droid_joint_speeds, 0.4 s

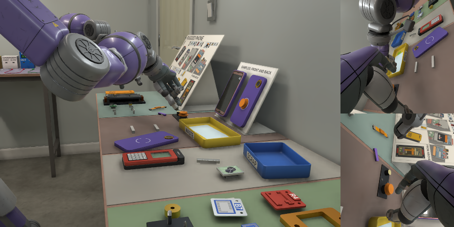R joints 60 17 -63 94 14 -59 -5, 543 38 64, 49 -24 -84, 47 88 3, 22, tips 15 21 124, 15 73 126, 6 44 75, -10 40 66. L joints 44 64 -45 126 61 -38 -16, 416 135 118, 28 -11 -95, -43 87 -23, 57, tips 15 2 125, 15 -96 125, 6 -44 74, -10 -40 66. Torso joints 483. Base. Camera 262 -834 268, 28 93 -25, 96 -28 1

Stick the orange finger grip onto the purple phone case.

[0.14, -0.16, -0.15, -0.28, 0.08, 0.20, -0.17, 0.77, 0.000, 0.000, 0.000, 0.000, 0.000, 0.000, 0.000, 0.000, 0.000, 0.000, 0.000, 0.000, -0.03, 0.13, 0.01, 0.01, 0.15, 0.12, -0.14, 0.40, 0.000, 0.000, 0.000, 0.000, 0.000, 0.000, 0.000, 0.000, 0.000, 0.000, 0.000, 0.000, 0.001, 0.000, 0.000, 0.000]
